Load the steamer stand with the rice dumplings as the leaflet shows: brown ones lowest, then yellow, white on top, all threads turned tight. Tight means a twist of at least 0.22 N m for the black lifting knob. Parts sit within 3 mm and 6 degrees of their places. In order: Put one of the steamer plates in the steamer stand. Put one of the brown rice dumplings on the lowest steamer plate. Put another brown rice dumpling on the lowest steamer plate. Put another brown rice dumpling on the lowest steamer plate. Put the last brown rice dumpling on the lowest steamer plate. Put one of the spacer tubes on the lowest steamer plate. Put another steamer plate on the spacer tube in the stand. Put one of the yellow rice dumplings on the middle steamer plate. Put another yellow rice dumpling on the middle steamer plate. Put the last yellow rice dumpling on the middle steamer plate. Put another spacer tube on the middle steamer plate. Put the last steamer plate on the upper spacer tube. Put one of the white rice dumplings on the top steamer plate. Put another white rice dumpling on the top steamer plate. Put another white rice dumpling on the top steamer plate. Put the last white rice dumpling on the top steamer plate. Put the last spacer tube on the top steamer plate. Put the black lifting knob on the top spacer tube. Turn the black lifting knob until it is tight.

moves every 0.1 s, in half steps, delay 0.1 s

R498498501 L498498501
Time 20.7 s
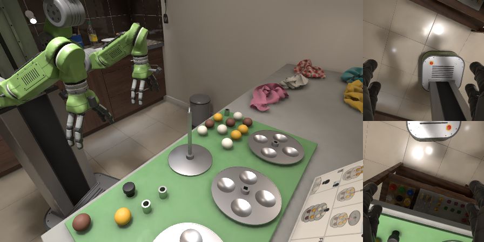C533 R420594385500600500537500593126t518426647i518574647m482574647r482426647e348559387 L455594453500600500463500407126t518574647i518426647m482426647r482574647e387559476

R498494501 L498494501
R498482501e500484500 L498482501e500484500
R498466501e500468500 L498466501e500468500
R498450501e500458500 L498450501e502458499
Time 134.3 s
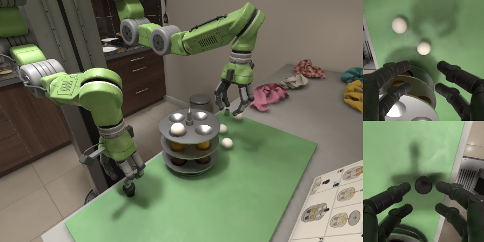C533 R458603343500600500415500553035t519475647i518526647m482525647r482475647e396548389 L539583394494600495570501428036t519526646i518474646m482474647r482526646e483534444

L496594500497502499500
L496576500
L496552500
L496532500
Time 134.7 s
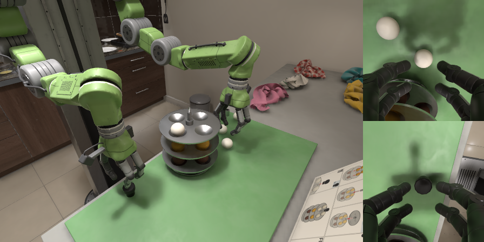C533 R457603343500600500415500553035t519475647i518526647m482525647r482475647e396548389 L539601394493600494569501427036t519526646i518474646m482474647r482526646e483544445

L496514500
hold
hold
L498498501
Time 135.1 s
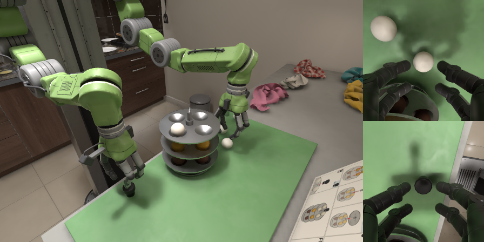C533 R457603343500600500415500553035t519475647i518526647m482525647r482475647e396548389 L538604394494600494569500427036t519526646i518474646m482474647r482526646e482546446

L498500501
L498512501
L498528501
L499542503
L499546503
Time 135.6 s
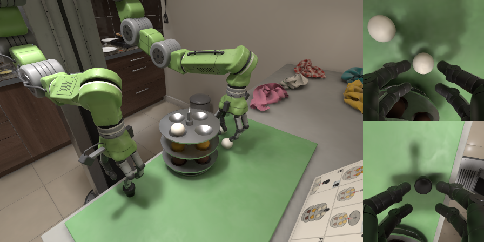C533 R457603343500600500415500553035t519475647i518526647m482525647r482475647e396548389 L538607393494600494569500427036t519526646i518474646m482474647r482526646e482547446

L496540502
L496528502t500498500i500502500m500503500r500498500
L498514501t500492500i500508500m500509500r500492500
L498504501t500489500i500511500m500512500r500489500
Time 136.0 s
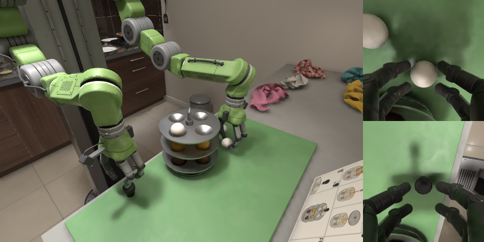C533 R458603343500600500415500553035t519475647i518526647m482525647r482475647e396548389 L538616394493600494569500427036t519526646i518474646m482474647r482526646e482549446

Lt500499500i500502500m500503499r500498500
L498500501t500498499i500505499m500506498r500495499
Lt500498499r500496498
Lt500495500i500506499m500506499r500494499
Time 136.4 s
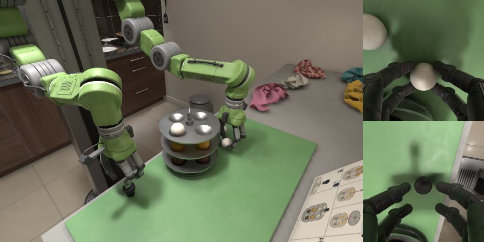C533 R457603343500600500415500553035t519475647i518526647m482525647r482475647e396548389 L538617394494600494569500427024t519520646i518480646m482482646r482520646e482549446

Lt500496500r500495499
L499498503
L497490503
L498478501
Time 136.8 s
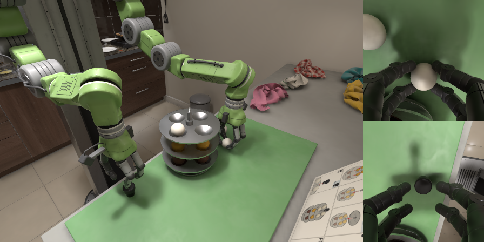C533 R457603343500600500415500553035t519475647i518526647m482525647r482475647e396548389 L538617394494600494569500427021t519518647i518482647m482483646r482518646e482549446

L498458501
L498440501
L496418502
L498400501t499496498i500505498
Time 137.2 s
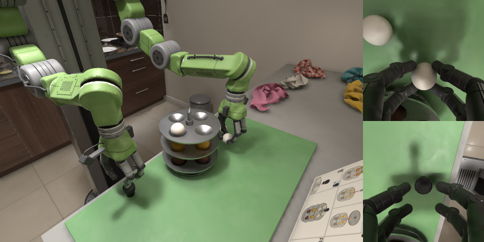C533 R458603343500600500415500553035t519475647i518526647m482525647r482475647e396548389 L538609394494600494569500427020t519518647i518482646m482484646r482517646e481547446

L494390500m500504498r500496498
L487388499
L471398497501496502500
L454410498501486502500r500496499
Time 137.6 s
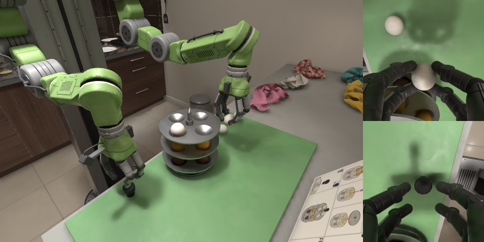C533 R457603343500600500415500553035t519475647i518526647m482525647r482475647e396548389 L537587393495600493569499427019t518518646i518483646m482484646r482517646e481540445

L436430497503466501500
L424448495503446501500
L420468495503434503500
L422482494502430504500
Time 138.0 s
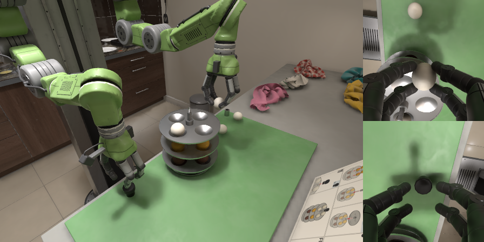C533 R457603343500600500415499553035t519475647i518526647m482525647r482475647e396548389 L525572392497600493584499445019t518518646i518483646m482485646r482517646e474532448

L426492494501428502500e457500516
L428496494503428501500e458512513
L425502492503430503500e463516511
Re500494500 L425504492502432504500e467516510
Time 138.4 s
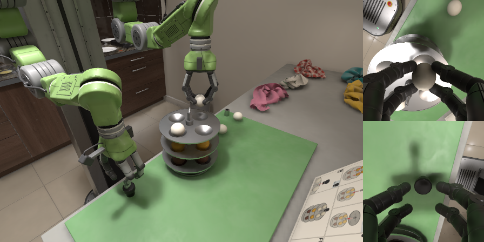C533 R457603343500600500415500553035t519475647i518526647m482525647r482475647e396549389 L510570391501600493600499493019t518518646i518483646m482485646r482516646e463532452

L427506492501438502500e469516509
Re502496499 L432510492503448501500e474516506
L450522491502462504500
L472528490501476502500
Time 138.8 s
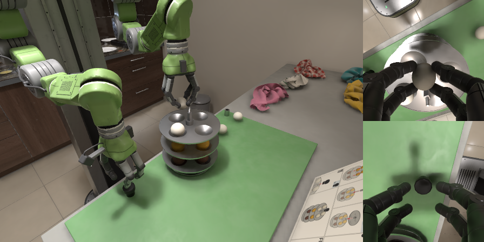C533 R457603343500600500415499553035t519475647i518526647m482525647r482475647e396548389 L495571389503600495593499537019t518518646i518483646m482485646r482516646e456536455

L492526490501488502500
L501520493
hold
L499504503
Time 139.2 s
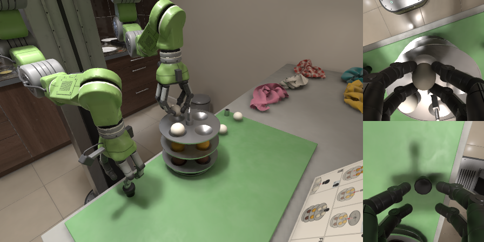C533 R457603343500600500415500553035t519475647i518526647m482525647r482475647e396548389 L492576387502600496588500547019t518518646i518483646m482485646r482516646e456538454

hold
hold
L499506503
L500516500
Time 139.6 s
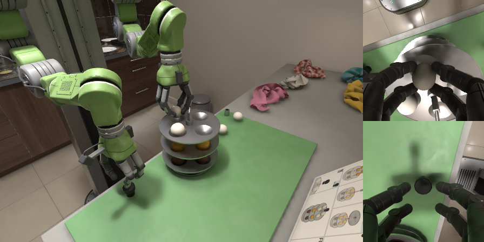C533 R457603343500600500415500553035t519475647i518526647m482525647r482475647e396548389 L492577387502600496588500547019t518518646i518483646m482485646r482516646e456539454

L500518500
L500514500t500497499i499504499m499503500r499498500
L499506503t500499500i500501500m500501500r500499500
L497502503t500501500i500499500m500499500r500501500
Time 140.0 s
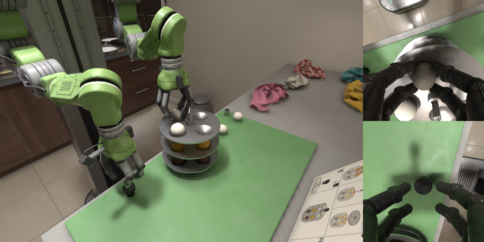C533 R457603343500600500415500553035t519475647i518526647m482525647r482475647e396548389 L492580387502600496588500547019t518518646i518483646m482485646r482516646e456541454

Lt500501500i500499500r500501500
Lt500502500i500498500m500498500r500502500
Lt500503500i500497500m500497500r500503500
Lt500506500i500494500m500492500r500507500
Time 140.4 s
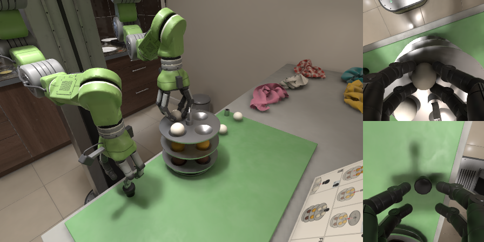C533 R457603343500600500415500553035t519475647i518526647m482525647r482475647e396548389 L492581387502600496588500547022t518520646i518481646m482483646r482518646e456541454

Lt500506500i500494500m500492500r500508500
Lt500504500i500495500
L499490503
L497480503
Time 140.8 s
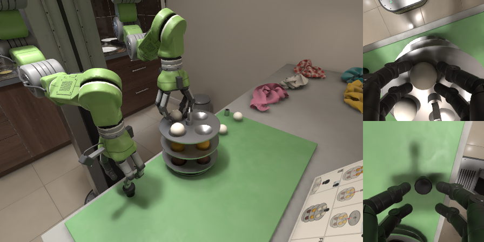C533 R457603343500600500415500553035t519475647i518526647m482525647r482475647e396548389 L492581387502600496588500547035t518526646i518475646m482475646r482525646e456541454

L498466505m500499500
L501458508
L519464518
L538474529
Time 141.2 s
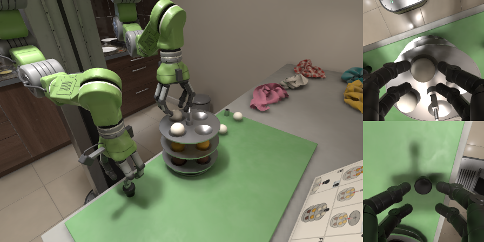C533 R457603343500600500415500553035t519475647i518526647m482525647r482475647e396548389 L492575388502600495588500547036t518526646i518474646m482474646r482527646e456537454

L559490542
L574502551503500501500
L585512557
L589518558503500501500
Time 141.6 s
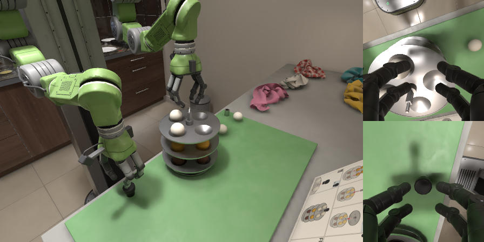C533 R457603343500600500415500553035t519475647i518526647m482525647r482475647e396548389 L504572395502600496588500547037t518526646i518474646m482474646r482527646e459536456

L587528557
L582538555504502498500
L576552551504500498500e530518505
L567564546504500498500
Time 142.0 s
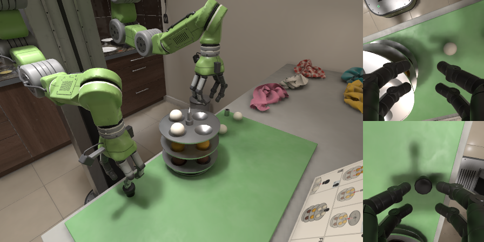C533 R457603343500600500415500553035t519475647i518526647m482525647r482475647e396548389 L522578407500600498589501546037t518526646i518474646m482474646r482527646e467539456

L554578536
L539584527
L527576519501500497500
L518562512
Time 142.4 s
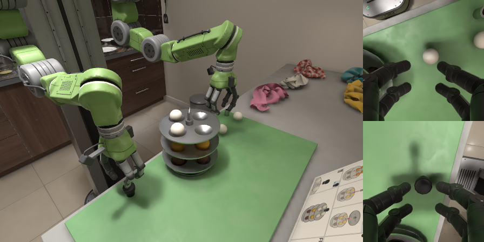C533 R458603343500600500415500553035t519475647i518526647m482525647r482475647e396548389 L535594415499600499589501546037t518526646i518474646m482474646r482527646e472545457

L507544506
L501526502
L498512501
L498502501
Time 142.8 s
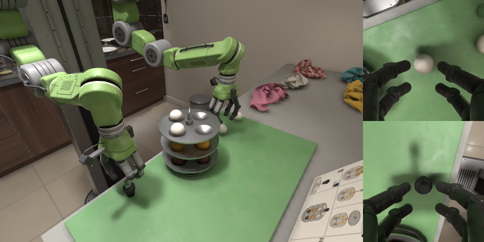C533 R458603343500600500415500553035t519475647i518526647m482525647r482475647e396548389 L537604416500600500589500547037t518526646i518474646m482474646r482527646e473549458

hold
hold
L498514501
L498530501
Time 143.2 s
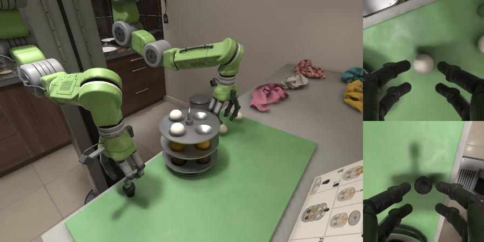C533 R457603343500600500415500553035t519475647i518526647m482525647r482475647e396548389 L538605416500600500589500546037t518526646i518474646m482474646r482527646e472549458

L496542502
L499546503500500500500
L498540501
L498528501t500498500i500502500m500502500r500498500
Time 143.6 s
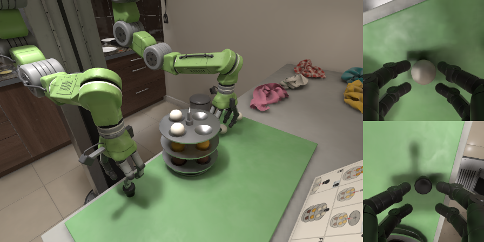C533 R457603343500600500415500553035t519475647i518526647m482525647r482475647e396548389 L538614417500600500589500546037t518526646i518474646m482474646r482527646e472552458

L498514501t500492500i500508500m500507500r500493500
L498506501t500488500i500511500m500511500r500489500
L498500501t500493500i500507500m500507500r500492500
Lt500497499i500505499m500505499r500495499
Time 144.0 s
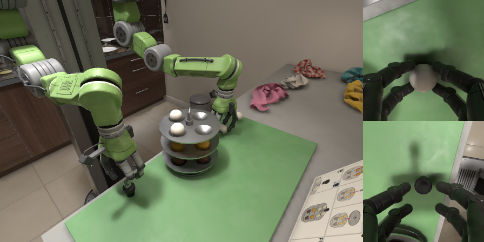C533 R457603343500600500415500553035t519475647i518526647m482525647r482475647e396548389 L538617417500600500589500546022t518518647i518480647m482480647r482520646e472553458

Lt500497498i500506498m500506498r500495498
Lt500498498i500505498m500504498r500497498
Li500503499m500503499r500498499
L498496501i500503499
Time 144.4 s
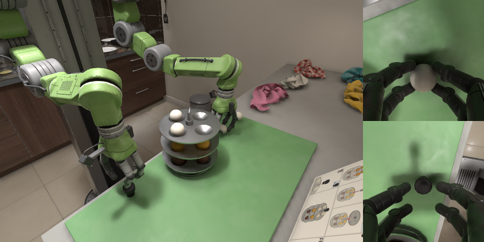C533 R457603343500600500415500553035t519475647i518526647m482525647r482475647e396548389 L537617417500600500589500547021t518519646i518482646m482481646r482519646e472553458

L498490501t500498500
L498480501
L498462501
L496444502
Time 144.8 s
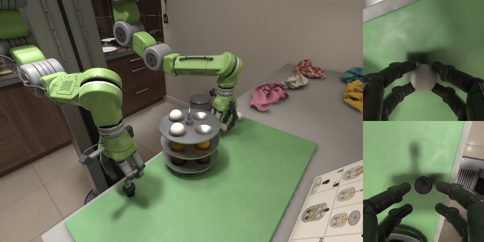C533 R457603343500600500415500553035t519475647i518526647m482525647r482475647e396548389 L537614417500600500588500547021t518518646i518482646m482481646r482520646e472553458

L496424502
L497410499t500498499m500503499r500497499
R498498501 L494402492501502502500i500504499m500504499r500496499
L489402479501504502500t500497499
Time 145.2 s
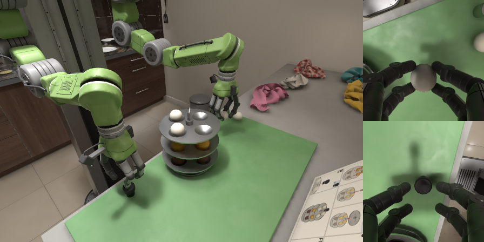C533 R457603343500600500415500553035t519475647i518526647m482525647r482475647e396548389 L537598416501600500589500546021t518518646i518482646m482481646r482519646e472548458

L481412460501506502500i500504498r500496499
L473424440501508502500
L466438423500510500500
L461452412500510500500
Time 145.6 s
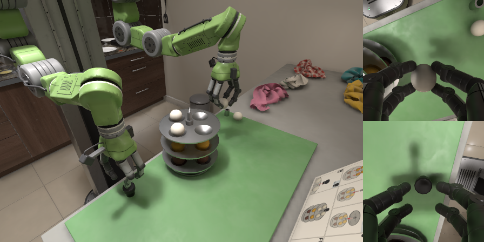C533 R458603343500600500415500553035t519475647i518526647m482525647r482475647e396548389 L533581406500600500591500542020t518518646i518482646m482482646r482519646e474538454

Re502498499 L459464407500510500500e506474448
L455472404500510500500e503476446
L455480404498508501500e501476445
L455484408498508501500i500503499e501478445
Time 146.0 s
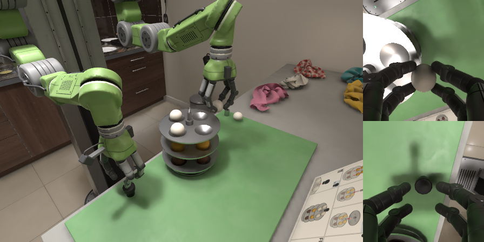C533 R458603343500600500415500553035t519475647i518526647m482525647r482475647e396547389 L524574387501600501593499535019t518518646i518482645m482482646r482519646e474532443

L457490418498508501500e498484449
Re502500499 L461496434e497492458
L470510459498502501500
L476520480498502501500
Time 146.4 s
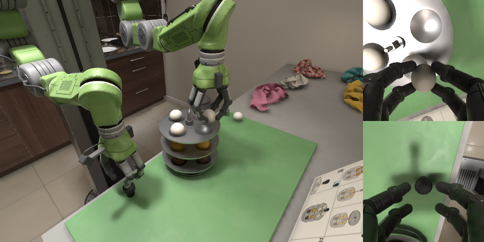C533 R457603343500600500415500553035t519475647i518526647m482525647r482475647e396547389 L516573370500600501595500532019t518518646i518482645m482482646r482519646e474528433

L484522498
L489516505
L494508507
hold
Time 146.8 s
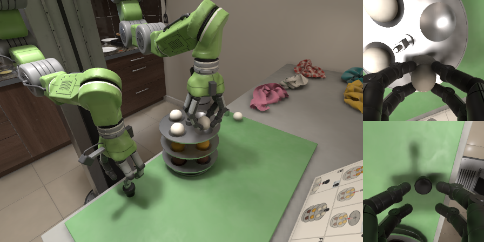C533 R457603343500600500415500553035t519475647i518526647m482525647r482475647e396547389 L513577369500600500595500531019t518518646i518482645m482482646r482519646e472530432

hold
hold
L501508502
L501518502
L499518503
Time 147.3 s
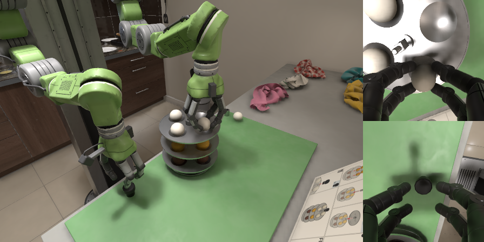C533 R457603343500600500415500553035t519475647i518526647m482525647r482475647e396547389 L513578369500600500595500531019t518518646i518482645m482482646r482519646e472531432

L499514503t500499500i500502500r500497499
L499508503i500501500m500501500r500499500
Lt500501500i500499500m500499500r500501500
Li500499500m500498500r500502500
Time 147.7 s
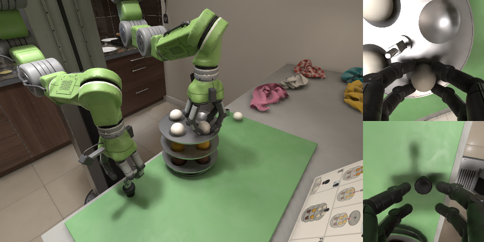C533 R457603343500600500415500553035t519475647i518526647m482525647r482475647e396547389 L514581369500600500595500531020t518518646i518482646m482482646r482519646e472533433

Lt500502500i500498500m500498500r500502500
Lt500503500i500497500m500497500r500503500
L499500503t500506500i500494500m500495500r500505500
Lt500507500m500495500r500505500
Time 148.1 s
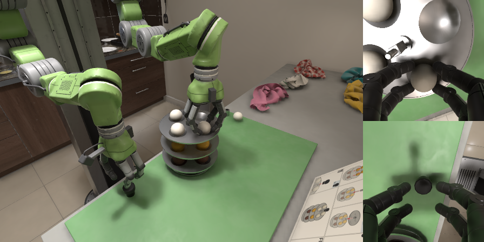C533 R457603343500600500415500553035t519475647i518526647m482525647r482475647e396547389 L513581369500600500595500531025t518521646i518479646m482479646r482522646e472533433

L499498503t500507500m500496500
L498490501i500496501r500502501
L500480500
L503466501t500499500i500499500m500499500
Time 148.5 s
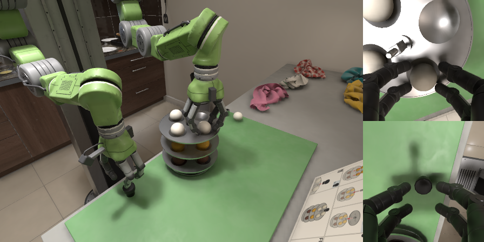C533 R457603343500600500415500553035t519475647i518526647m482525647r482475647e396547389 L514580369500600500595500531038t518528646i518474646m482475646r482526646e472533433

L509456507
L522462521
L537474536
L552490556
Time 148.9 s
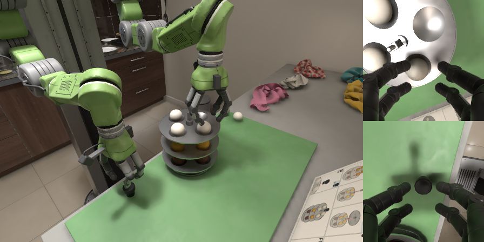C533 R457603343500600500415500553035t519475647i518526647m482525647r482475647e396547389 L517573371500600500595500531037t518527646i518474646m482474646r482526647e473528433

L564502570
L570514579
L571518581
L565524583
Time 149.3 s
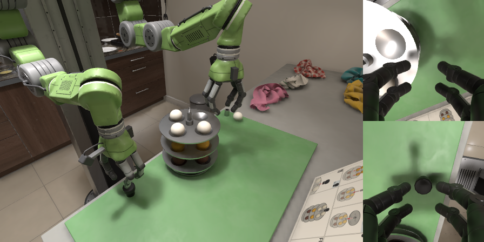C533 R457603343500600500415500553035t519475647i518526647m482525647r482475647e396547389 L531574386499600500595501531037t518527646i518474646m482474646r482526647e478529439

L561528583
L554534586
L551536589
L544540590
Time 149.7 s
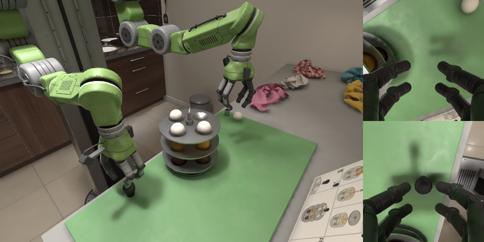C533 R458603343500600500415500553035t519475647i518526647m482525647r482475647e396547389 L544581403499600500595501531037t518527646i518474646m482474646r482526647e483534447

L541544591
L536548591
L534548590
L530550587
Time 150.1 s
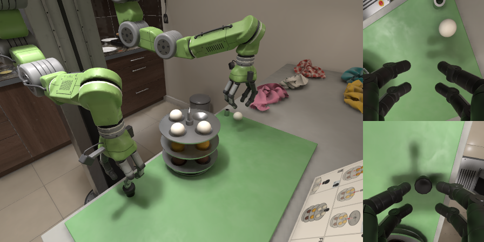C533 R458603343500600500415500553035t519475647i518526647m482525647r482475647e396547389 L553591422499600500595501531037t518527646i518474646m482474646r482526647e485540455

L526548582501500497500
L522542569
L515536552
L509528531
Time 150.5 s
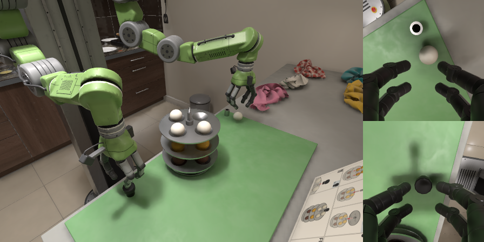C533 R458603343500600500415500553035t519475647i518526647m482525647r482475647e396547389 L559601438499600500595501531037t518527646i518474646m482474646r482526647e486546462

L501520513
L499510503
hold
hold
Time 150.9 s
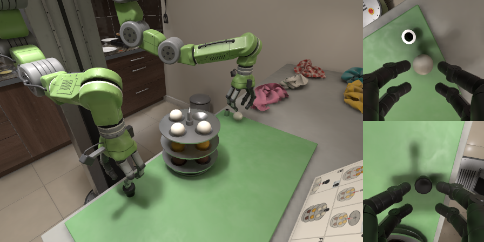C533 R458603343500600500415500553035t519475647i518526647m482525647r482475647e396547389 L560605441500600500595500531037t518527646i518474646m482474646r482526647e486548463

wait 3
L497498499
hold
hold
L496498500
hold
hold
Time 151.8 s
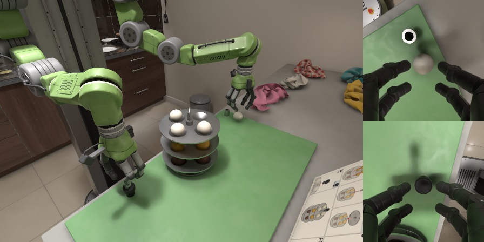C533 R458603343500600500415500553035t519475647i518526647m482525647r482475647e396547389 L560605441500600500595500531037t518527646i518474646m482474646r482526647e486548463

L498512501
L497528499
L496540500
L498546501
